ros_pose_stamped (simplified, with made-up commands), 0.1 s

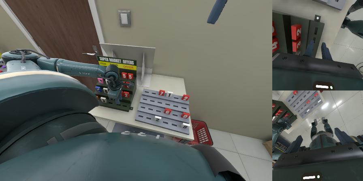R 288 -3 539, 0 0 -100, 0 -100 0, 110. L 303 338 97, 1 -1 -100, -92 -39 0, 27. Base. Head 37 47. Camera 93 48 556, 55 41 -73, 60 -80 0
right_pose: {position: {x: 0.2882, y: -0.0032, z: 0.5391}, orientation: {x: 1.000, y: 0.000, z: 0.001, w: 0.000}}
right_gripper: {position: 0.1100}
left_pose: {position: {x: 0.3032, y: 0.3383, z: 0.0969}, orientation: {x: 0.834, y: -0.551, z: 0.005, w: 0.002}}
left_gripper: {position: 0.0268}
base: {forward: 0.0000, left: 0.0000, turn_left: 0.000}
head: {pan: 0.642, tilt: 0.822}

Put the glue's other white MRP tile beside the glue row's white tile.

right_pose: {position: {x: 0.2883, y: -0.0033, z: 0.5390}, orientation: {x: 1.000, y: 0.000, z: 0.000, w: 0.000}}
left_pose: {position: {x: 0.3193, y: 0.2867, z: 0.0979}, orientation: {x: 0.832, y: -0.555, z: 0.005, w: 0.002}}
base: {forward: 0.0000, left: -0.0001, turn_left: 0.000}
head: {pan: 0.639, tilt: 0.820}
